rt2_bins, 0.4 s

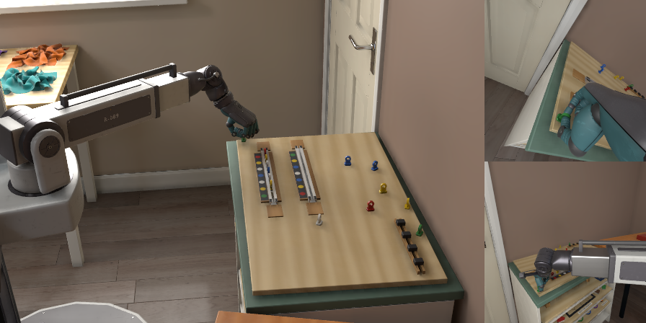R 655 227 805, -6 4 -100, 87 -48 -7, 0, tips 17 41 103, 20 54 103, 6 34 82, -8 30 74, -17 31 66. Base. Camera 150 -1560 1793, 23 84 -50, 96 -29 -3

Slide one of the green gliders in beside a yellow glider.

0 126 114 156 128 128 129 255 128 128 128 128 128 127 128 127 124 128 127 125 128 127 124 128 128 128
